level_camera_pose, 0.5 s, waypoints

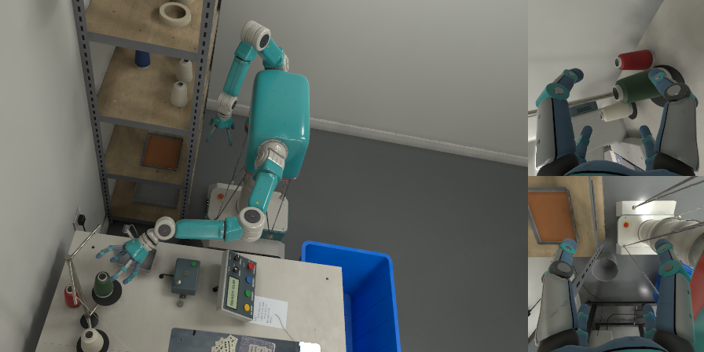R 124 1580 1349, 0 100 0, 67 0 -75, 126, tips 0 -73 123, 72 0 123, 0 72 123, -72 0 123. L -204 1456 607, -71 45 -54, -18 63 76, 113, tips 0 64 123, 63 0 123, 0 -63 123, -63 0 123. Camera 2443, 17 80 58, 98 -20 0
R531895587500600500567500425126t500500500i500500500m500500500r500500500 L449864402429545446482563576113t500500500i500500500m500500500r500500500

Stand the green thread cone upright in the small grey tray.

L452871405424543452488564576114r499500500
